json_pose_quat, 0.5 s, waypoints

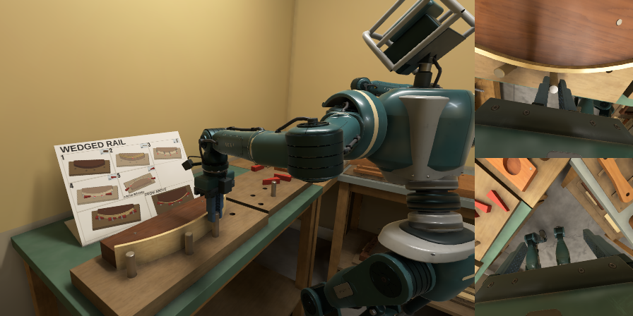R 391 -143 251, 0 0 -100, 0 -100 0, 110. L 135 550 101, 0 1 -100, 55 -83 0, 18. Base. Camera -487 716 437, 91 -33 -26, -34 -94 2
{"right": {"position": [0.391, -0.143, 0.251], "rotation": [0.000, 1.000, 0.000, 0.000], "gripper": 0.110}, "left": {"position": [0.135, 0.550, 0.101], "rotation": [0.003, -0.957, -0.289, -0.003], "gripper": 0.018}, "base": [0.000, 0.000, 0.000]}

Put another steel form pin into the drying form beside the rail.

{"right": {"position": [0.391, -0.144, 0.251]}, "left": {"position": [0.134, 0.549, 0.089], "rotation": [0.001, -0.957, -0.290, -0.001], "gripper": 0.000}}
